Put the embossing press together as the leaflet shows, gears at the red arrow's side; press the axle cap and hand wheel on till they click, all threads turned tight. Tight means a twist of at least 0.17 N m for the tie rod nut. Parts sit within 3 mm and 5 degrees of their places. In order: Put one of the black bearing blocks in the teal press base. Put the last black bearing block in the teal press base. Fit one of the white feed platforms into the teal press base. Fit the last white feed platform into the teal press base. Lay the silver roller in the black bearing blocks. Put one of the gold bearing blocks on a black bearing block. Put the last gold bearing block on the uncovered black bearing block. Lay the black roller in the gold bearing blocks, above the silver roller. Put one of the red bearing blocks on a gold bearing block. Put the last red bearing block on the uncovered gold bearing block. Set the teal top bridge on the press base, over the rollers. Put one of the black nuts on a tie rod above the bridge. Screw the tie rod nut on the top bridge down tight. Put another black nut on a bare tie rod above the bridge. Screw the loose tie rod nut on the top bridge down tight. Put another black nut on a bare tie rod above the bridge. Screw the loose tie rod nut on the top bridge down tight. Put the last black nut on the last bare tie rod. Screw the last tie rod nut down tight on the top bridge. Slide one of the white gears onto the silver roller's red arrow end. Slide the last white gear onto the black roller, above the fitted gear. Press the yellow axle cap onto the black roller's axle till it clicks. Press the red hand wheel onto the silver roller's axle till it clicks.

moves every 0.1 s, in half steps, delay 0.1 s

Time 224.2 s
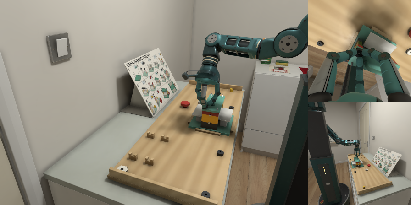C524 R553598455501600501554499584015t500483653i514508653m487507652e612534428

R500508498500614502500
R500508498500614502500t500502499
R498508498502610502500t500502499
R498508498502608500500t500503499m498501501
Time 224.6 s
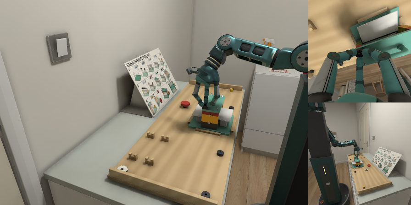C524 R553598455501600500600499507015t500483653i514508653m487508652e623544416

R498502500502580502500
R498492500502536502500m498501502
R498490500500482502500
R500496500500432500500t500501500
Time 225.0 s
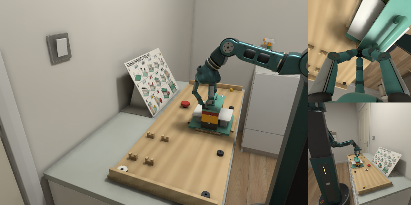C524 R553597455501600500593499462015t500485652i514508653m485508653e624545413

R500498500500404500500t500499500m501499499
R500498500500394502500
R500498502500390502500t500498500
R498498502500390502500
